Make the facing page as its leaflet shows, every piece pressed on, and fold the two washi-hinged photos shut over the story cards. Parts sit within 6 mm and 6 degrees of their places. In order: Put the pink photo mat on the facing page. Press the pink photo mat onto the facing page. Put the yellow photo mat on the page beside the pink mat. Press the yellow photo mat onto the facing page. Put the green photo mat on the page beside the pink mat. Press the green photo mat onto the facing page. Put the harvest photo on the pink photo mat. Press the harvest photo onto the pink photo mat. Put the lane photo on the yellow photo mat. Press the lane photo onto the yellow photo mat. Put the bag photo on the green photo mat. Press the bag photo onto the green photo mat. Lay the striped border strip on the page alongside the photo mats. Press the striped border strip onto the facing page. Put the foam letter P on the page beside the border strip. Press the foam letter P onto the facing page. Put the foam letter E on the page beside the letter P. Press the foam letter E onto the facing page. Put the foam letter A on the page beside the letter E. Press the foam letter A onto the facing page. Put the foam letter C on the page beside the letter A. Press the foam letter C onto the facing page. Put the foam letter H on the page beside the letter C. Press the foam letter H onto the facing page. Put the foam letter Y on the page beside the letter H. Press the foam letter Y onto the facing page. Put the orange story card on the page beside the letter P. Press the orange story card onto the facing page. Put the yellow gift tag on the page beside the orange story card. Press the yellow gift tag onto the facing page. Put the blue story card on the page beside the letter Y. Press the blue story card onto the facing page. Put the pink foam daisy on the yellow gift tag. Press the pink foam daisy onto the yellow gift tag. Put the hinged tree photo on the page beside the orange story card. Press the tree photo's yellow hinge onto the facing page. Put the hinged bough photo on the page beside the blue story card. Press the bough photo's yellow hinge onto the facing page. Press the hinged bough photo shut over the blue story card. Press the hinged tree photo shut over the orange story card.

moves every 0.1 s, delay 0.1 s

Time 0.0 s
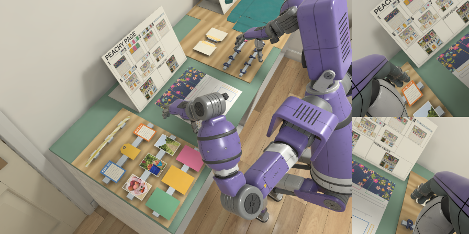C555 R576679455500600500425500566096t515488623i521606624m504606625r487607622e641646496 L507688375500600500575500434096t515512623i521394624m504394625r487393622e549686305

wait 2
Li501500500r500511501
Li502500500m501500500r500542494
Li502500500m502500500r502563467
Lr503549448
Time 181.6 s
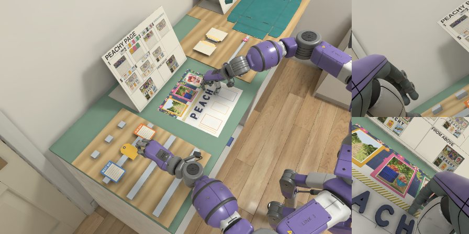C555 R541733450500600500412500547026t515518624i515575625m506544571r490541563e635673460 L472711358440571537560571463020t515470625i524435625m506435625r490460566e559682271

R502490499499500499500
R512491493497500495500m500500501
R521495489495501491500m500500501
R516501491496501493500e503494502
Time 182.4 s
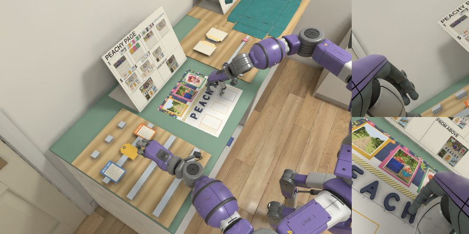C555 R547731446509599495413510548027t515518624i515575625m506544574r490540566e636670461 L472711358440571537560571463020t515470625i524435625m506435625r490460566e559682271

hold
hold
R504492505t500499500i499503501
R510482511500500500500
R519477521501501501500i500501500
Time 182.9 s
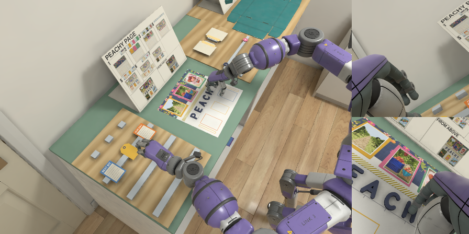C555 R548731446509599495413510548027t515518624i515576625m506544574r490540566e637670461 L472711358439571537560571463020t515470625i524435625m506435625r490460566e559682271

R527480528501501501500
R531483535501501501500e539490515
R532487536501501501500
R533491536501501501500
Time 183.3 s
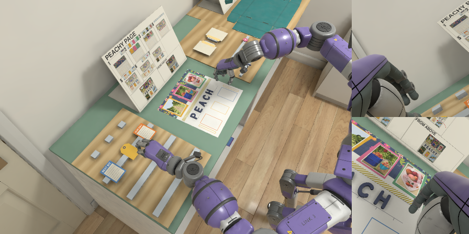C555 R558722458507600496413508549029t515517624i515577626m506544574r490540566e649666467 L472711358440571537560571463020t515470625i524435625m506435625r490460566e559682271

R534494537500501501500
R534496537500501501500
R533497537501501502500
R533497537e536499502
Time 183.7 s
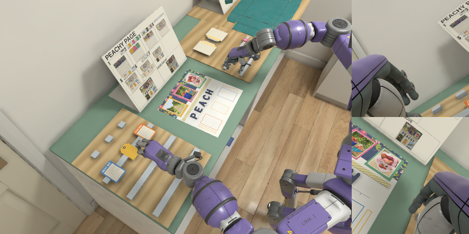C555 R570719471505600497414506550029t515517624i515577625m506544574r490540566e666666471 L472711358440571537560571463020t515470625i524435625m506435625r490460566e559682271

R534498537501501501500e534498500
R533500536501501501500e531499499
R533502536501501501500
R534503538501501502500
